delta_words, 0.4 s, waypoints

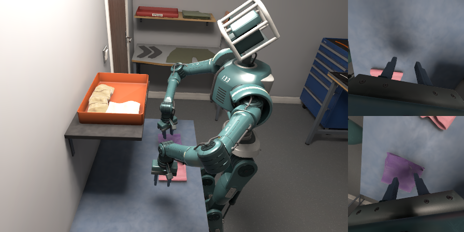R 19 934 1180, 8 99 13, -77 14 -62, 41. L -3 910 793, -7 100 -1, -100 -7 0, 49. Base. Camera 1028, 3 56 83, 100 -6 0

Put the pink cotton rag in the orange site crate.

R left 15 up 7 away 32 tipnear 4 cw 20 tipleft 4 open 4 L right 0
